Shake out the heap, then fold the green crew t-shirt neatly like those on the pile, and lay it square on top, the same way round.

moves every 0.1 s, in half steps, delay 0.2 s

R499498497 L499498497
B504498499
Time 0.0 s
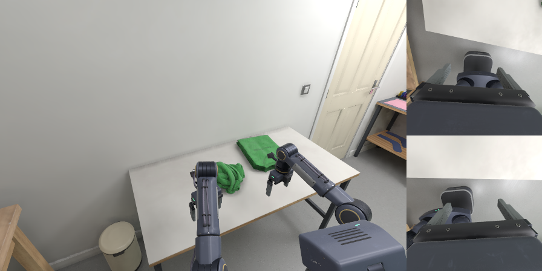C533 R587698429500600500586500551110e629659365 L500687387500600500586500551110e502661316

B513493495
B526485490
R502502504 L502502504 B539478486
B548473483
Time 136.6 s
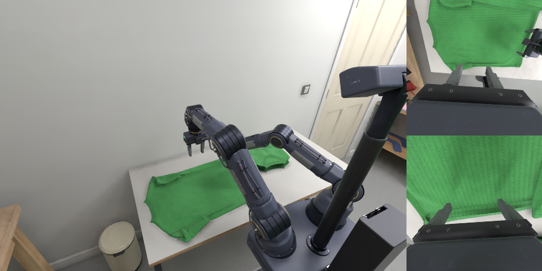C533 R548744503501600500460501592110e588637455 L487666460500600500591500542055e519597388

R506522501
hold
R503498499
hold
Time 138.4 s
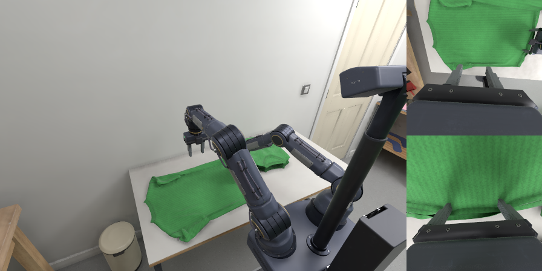C533 R561752511500600500452500588110e594640463 L487666460500600500591500542055e519597388

R536498518
R536498518
R536500518
R533498516500500500495
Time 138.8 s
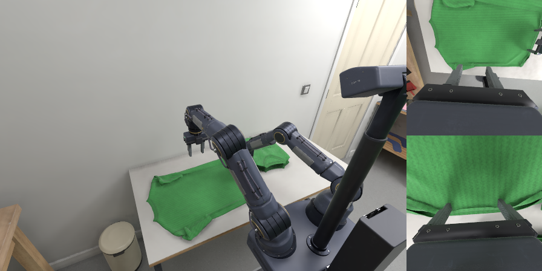C533 R568752515499600500452500588110e598639466 L487666460500600500591500542055e519597388

R528488515
R522476514501500498490
R515468510
R506464506500500500492
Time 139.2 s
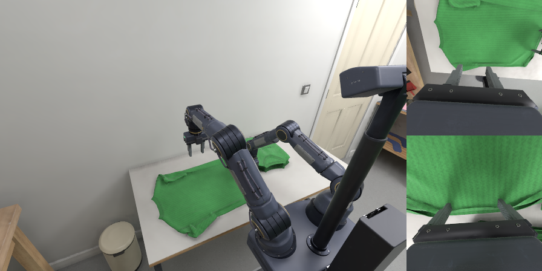C533 R574751519499600500452500588110e602638469 L487666460500600500591500542055e519597388

R501460506
R500460504500500500493e499484490
R497460505
R495462504500500500492
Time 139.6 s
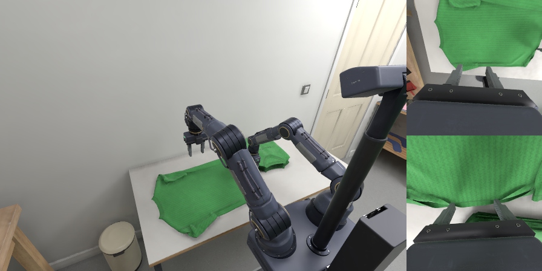C533 R576745521500600500452500588092e604633469 L487666460500600500591500542055e519597388

R494464506
R491464506500500500493
R488464504
R486466503500500500496
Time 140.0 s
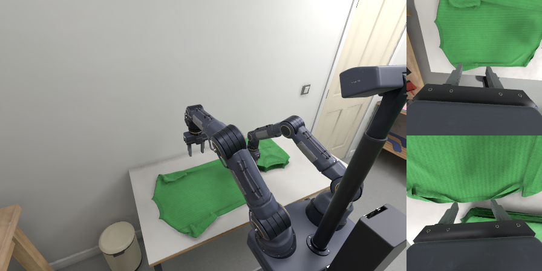C533 R575737522500600500452500588077e604630467 L487666460500600500591500542055e519597388

R489472503
R493480500
R497488501
R500494500
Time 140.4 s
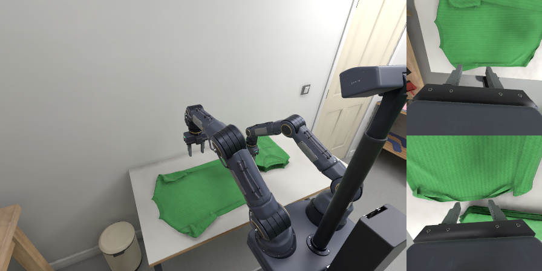C533 R572730523500600500452500588066e604628465 L487666460500600500591500542055e519597388

hold
hold
hold
B505506500
B513518501
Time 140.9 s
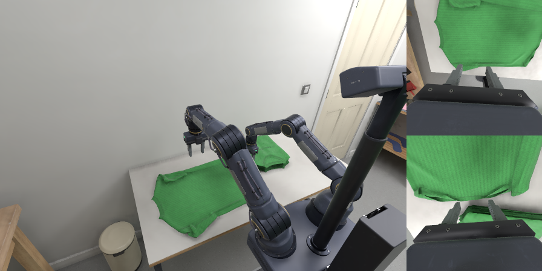C533 R571729523500600500452500588066e604628465 L487666460500600500591500542055e519597388

B522530501
L491504499 B529540502
B533546502
B535549502
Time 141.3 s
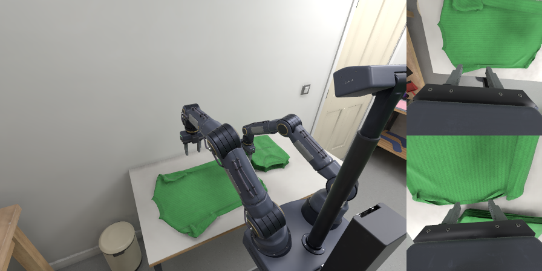C533 R564729525500600500452500588066e596628467 L480666462499600500591501542055e511598390

B533547502
B529540502
B523531501
B514519501
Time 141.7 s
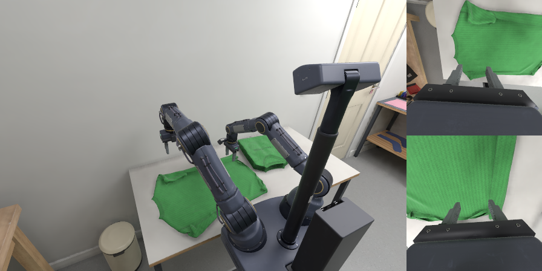C533 R538729529500600500451500587066e572628471 L455666466500600500591500542055e487598394

hold
hold
hold
hold
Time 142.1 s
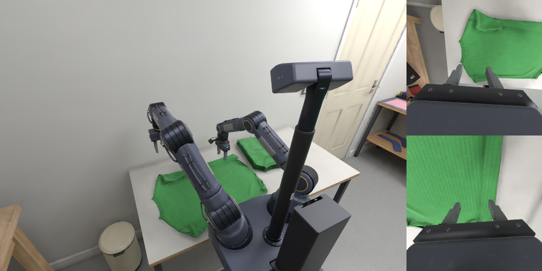C533 R527729531500600500451500587066e561627474 L444666467500600500590500543055e476597396

hold
hold
hold
R504498500 L501506506500506500500
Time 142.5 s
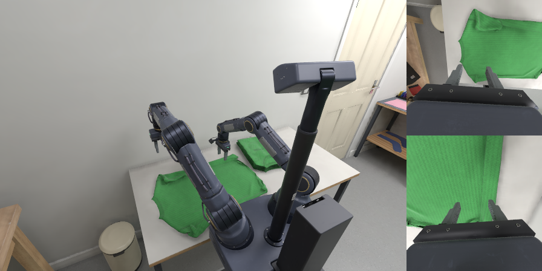C533 R527729531500600500451500587066e561628474 L444666467500600500590500543055e476598396

R505500503500500500503 L497518512500514500500
R509500508 L493530522500524500500
R511500509500500500496 L493538526500532500500
R511498512 L494542529500534500500
